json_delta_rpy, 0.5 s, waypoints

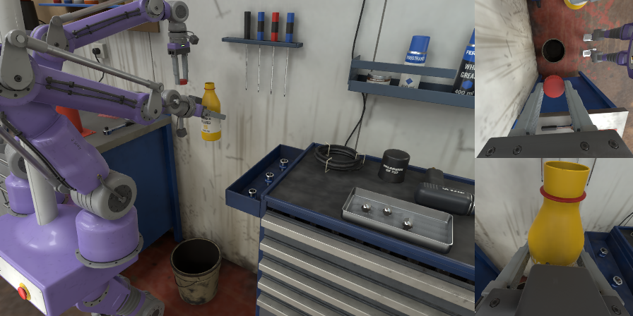R 423 -177 1085, 91 -3 -42, -4 -100 -1, 69. L 483 14 1170, 0 0 -100, -100 0 0, 36. Camera -403 -792 1451, 75 47 -46, 53 -85 1

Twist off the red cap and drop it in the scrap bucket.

{"right": {"position": {"x": -39.6, "y": -197.6, "z": 0.2}, "rotation": {"roll": -0.1, "pitch": 0.0, "yaw": -27.3}, "grip": 0.77}, "left": {"position": {"x": 1.4, "y": 1.5, "z": -196.2}, "rotation": {"roll": 0.3, "pitch": 0.1, "yaw": 2.4}, "grip": 0.01}}
